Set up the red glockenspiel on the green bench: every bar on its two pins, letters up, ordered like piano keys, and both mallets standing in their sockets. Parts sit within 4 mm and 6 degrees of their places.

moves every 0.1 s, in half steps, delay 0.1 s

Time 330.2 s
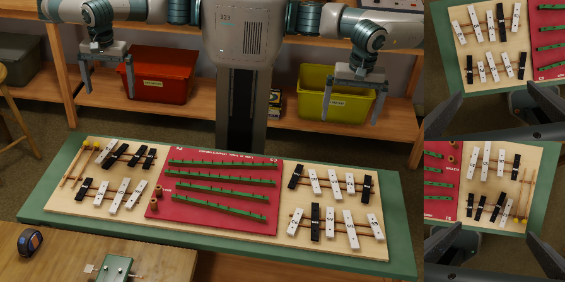C539 R419705557501600500402501518128e369662622 L599705524500600500402500518128e669656569

R483498504 L509500503
L504498502
hold
L499498503500502500500
hold
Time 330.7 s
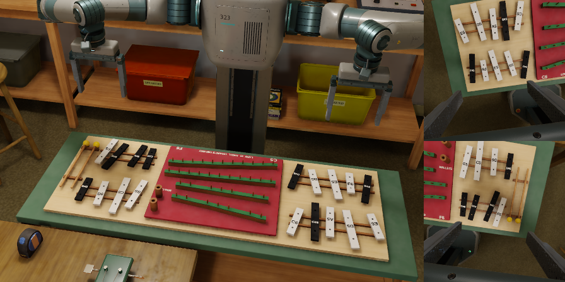C539 R414705558500600500402500518128e367662624 L601705524500600500402500518128e670657571

hold
L501498502
hold
hold
R502498506
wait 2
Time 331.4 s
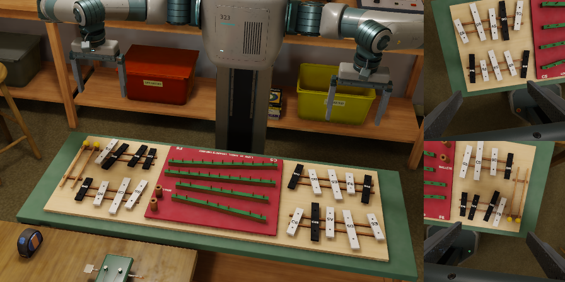C539 R414705558500600500402500518128e367662624 L601705524500600500402500518128e670657571

hold
R501498502
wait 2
L499502503500498500460
L498510501500498500460
L497528499500496500460
L498550497500492500460
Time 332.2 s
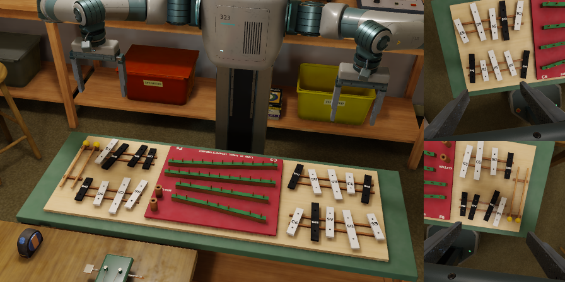C539 R414705558500600500402500518128e367662625 L601706524500600500402500518088e670657571

L496578493500488500460e501524494
L493602490500484500500e499530491
L492622488500484500500
L491632489500482500500
L492636491500484500500
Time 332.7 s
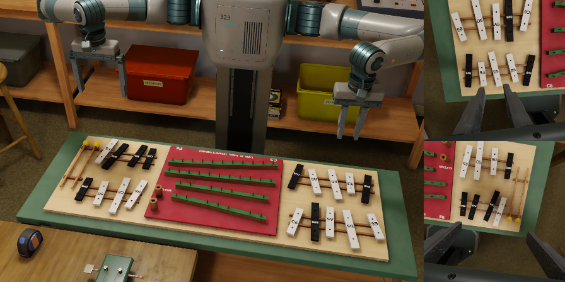C539 R414705558500600500402500518128e367662624 L600722522500600501400500510036e670662569

L493634493498486501500
L497620495
L499604498e493536490
L500578500e496522493
L499554503e497514495
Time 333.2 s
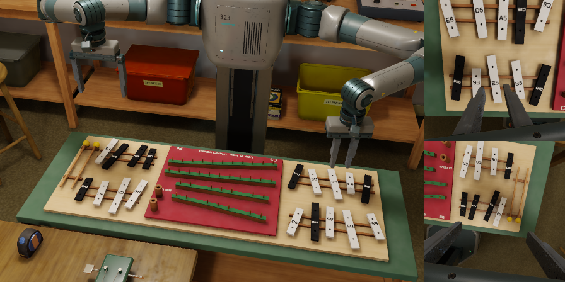C539 R414705558500600500402500518128e367662625 L599748520500600501400500501036e669672567

L499530503e498508497
Le498506497
hold
hold
hold
